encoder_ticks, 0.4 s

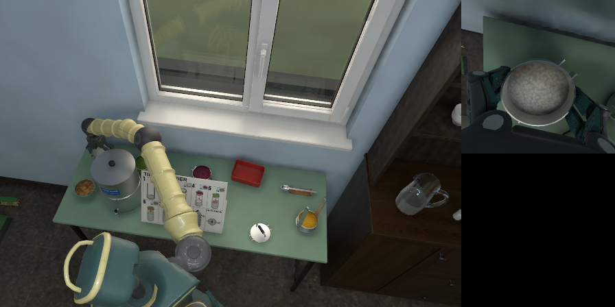R joints 103 21 36 55 133 60 73, 980 -290 62, 1 0 -100, -83 -56 -1, 103. Torso joints 645. Base. Camera -316 11 1735, 40 -41 -82, -68 -73 4
3215,2284,2456,2676,3558,2728,2874,103,645,0,0,2048

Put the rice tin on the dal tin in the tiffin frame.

3331,2312,2450,2759,3564,2786,2864,93,646,0,0,2048
